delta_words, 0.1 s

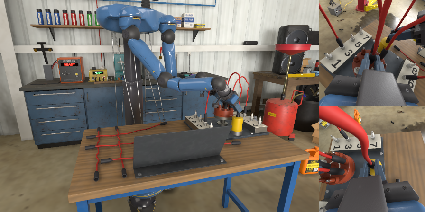R 451 351 1067, 64 72 27, 38 0 -92, 18. L 415 337 1216, 57 57 -59, -71 0 -70, 18. Base. Camera 515, 0 30 96, 100 0 0

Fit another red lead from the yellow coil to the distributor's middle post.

R left 1 up 4 cw 1 close 18 L up 5 tipaway 0 close 18 B500500500
